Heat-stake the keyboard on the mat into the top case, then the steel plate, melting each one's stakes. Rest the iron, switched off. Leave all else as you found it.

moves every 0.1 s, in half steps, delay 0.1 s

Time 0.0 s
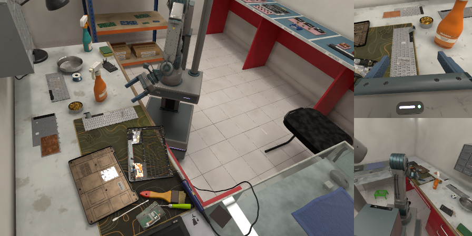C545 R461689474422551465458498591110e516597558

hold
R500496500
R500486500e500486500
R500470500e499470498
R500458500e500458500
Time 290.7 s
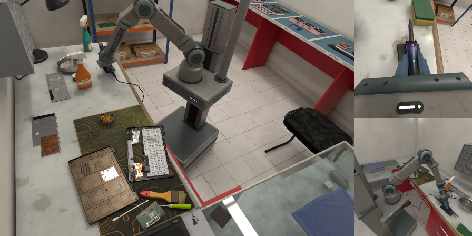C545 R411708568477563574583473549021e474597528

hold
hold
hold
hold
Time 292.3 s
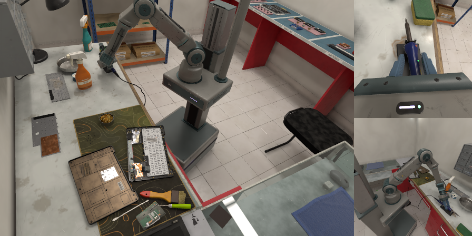C545 R411708568477563574583473549038e474596528

R498482491
R499466486
R498454481e520476509
R498448478
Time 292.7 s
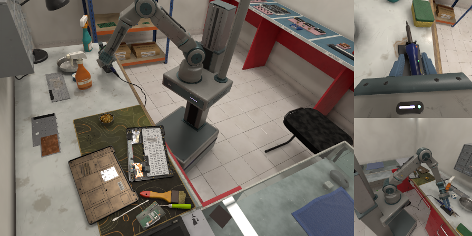C545 R410702566477563574583473549038e477593529

R498452481
R499466483
R500478490
R497490497
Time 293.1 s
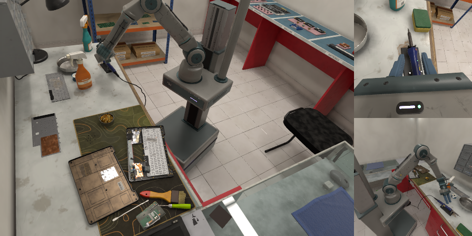C545 R410694562477563574583473549038e481589529

hold
hold
R500500500
hold
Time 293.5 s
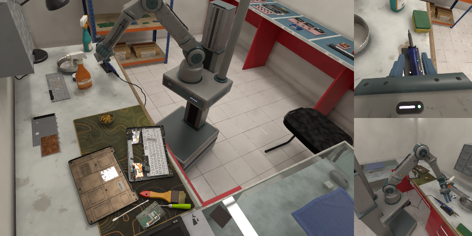C545 R410693562477563574583473549038e481589529

hold
R514488499
R527474496500502500500
R543464486501508502500
R551462474500516503506
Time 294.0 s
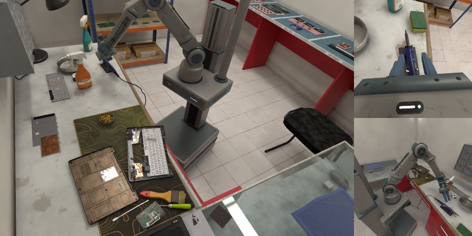C545 R414689561477563574583473548038e484586529

R551476452499528508500
R545492435497542513505
R537504423497550513500
R536506421499554514505
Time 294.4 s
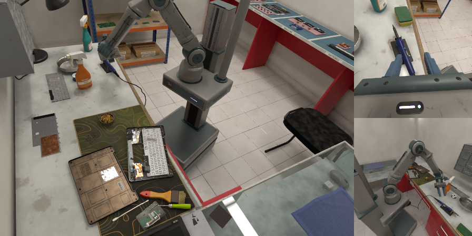C545 R425685547494563577596481522050e487585523

R538506420499554514500
R538508420497554515504
R536508418497554515500
R538508417499554514505
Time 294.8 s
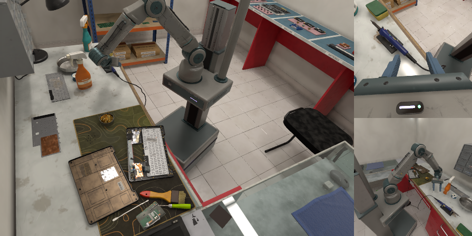C545 R432686532515564575599492487059e485589517

R537508415499554514500
R535506417497554515505
R531508415497554515500
R530508413497554515505
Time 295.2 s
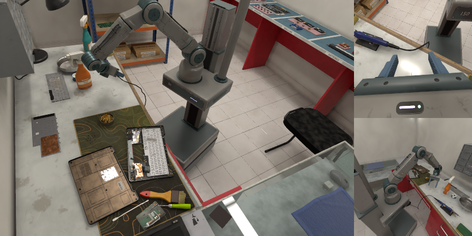C545 R441688511538569562583504445069e482596509

R523508408497552515500e492518484
R521508405497552515505
R515508405499554514500
R510508401499554514505
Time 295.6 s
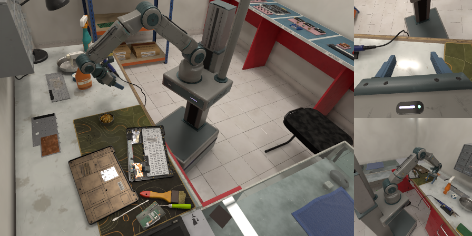C545 R445690490551575543554511417079e481600505

R503508399497554515500
R499508398496554517505
R493508394497554515500
R489508392497554515505
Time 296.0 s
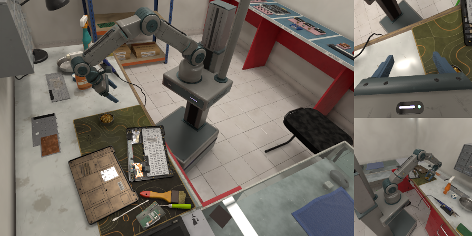C545 R445692467554581520515514402089e480604499

R488510391497552515500
R488508394497554515505
R486508392497554518500
R483508392497554518505
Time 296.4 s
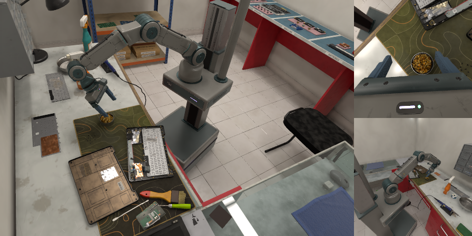C545 R443694444548588498474512404099e481609493

R485508393497554515500
R483508395497554515505
R483508397498552517500
R484508405498548517500
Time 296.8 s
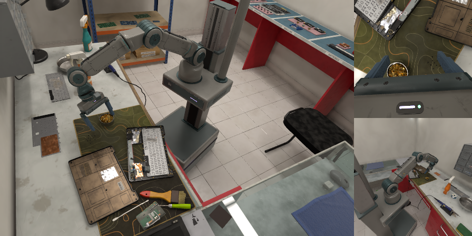C545 R440695423536592482442507419109e484612488

R486506429497536513500
R490502456498522510500
R493500479499510506500
hold
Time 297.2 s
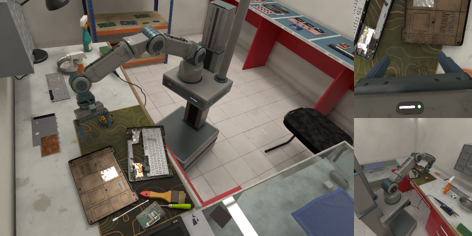C545 R438696409523594475424501435109e487615481

hold
hold
B501500499
B509500491
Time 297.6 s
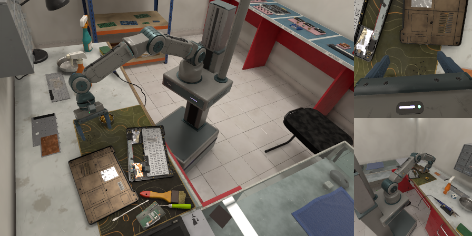C545 R438696410523594475424501435109e487615481

B523500477
R496504501500502500500 B539499460
B550498448
R494500503 B554497444
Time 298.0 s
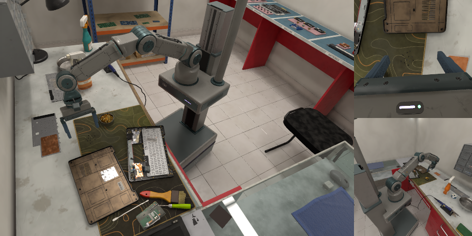C545 R413696412519594472417501444109e470615478

B552497448
R500500500 B544498457
B531499471
B514499487
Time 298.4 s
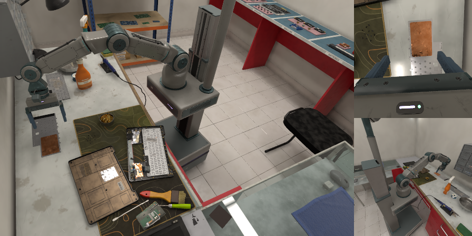C545 R381697418516594470410501456109e447615476

R506496499
hold
hold
hold
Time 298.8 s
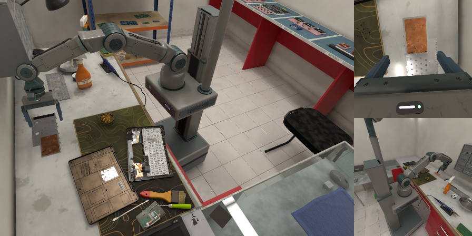C545 R381696418516594470410501456109e446615476

hold
R497506500 B500500500
R493514502
R486528505
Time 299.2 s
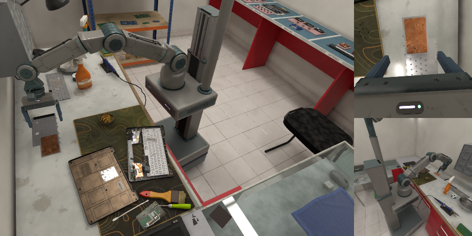C545 R380697418516594470410501456109e446615476

R481538508
R478546509
R478546509
R478546509499500502500
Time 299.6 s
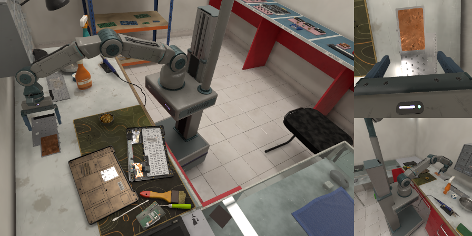C545 R376707420516594470410501456109e442624476

R478542509
R485530506
R490518503
R497508500
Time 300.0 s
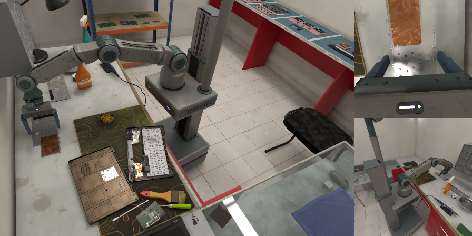C545 R372714422515594470410500456109e439630477

hold
R500500500
hold
hold
R502504501
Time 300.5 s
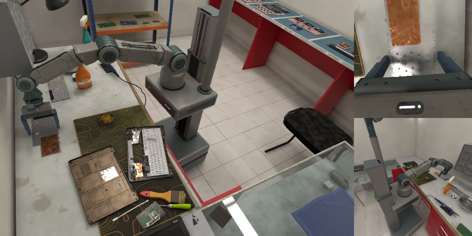C545 R372714422515594469410500456109e439630477

R502510501
R500512500
R500510500
R500510500
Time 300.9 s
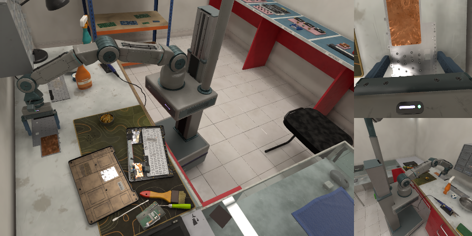C545 R372715422515594469410499456108e439630477

hold
hold
R500510500501500498494
hold
R500510500501500498494
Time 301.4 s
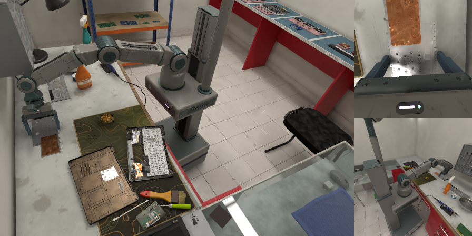C545 R372715422515594469410499456103e438631477

R500510500501500498497
hold
hold
R502502501501500498510
R502494501
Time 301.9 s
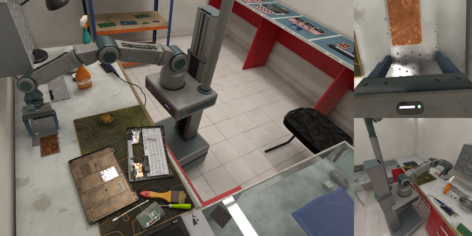C545 R372715422515594469410499456101e438631477

R500492500
hold
hold
hold
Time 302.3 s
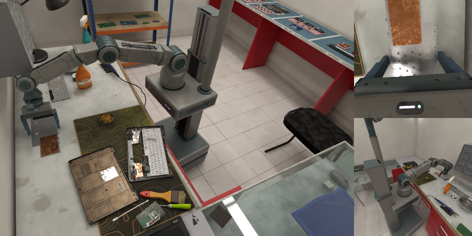C545 R372714422515594470410500456110e439630477

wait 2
R498504499
R497510498500498500500
R498512499
R500510500
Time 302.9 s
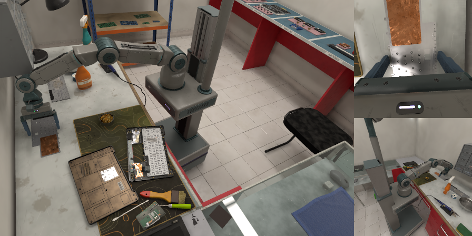C545 R372715421515594470411500455110e438632477

R500510500
hold
hold
R500510500499500502494
hold
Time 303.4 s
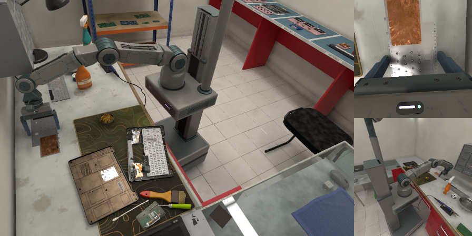C545 R372715421516594470411501455110e438632477

R498510499500500500494
hold
hold
hold
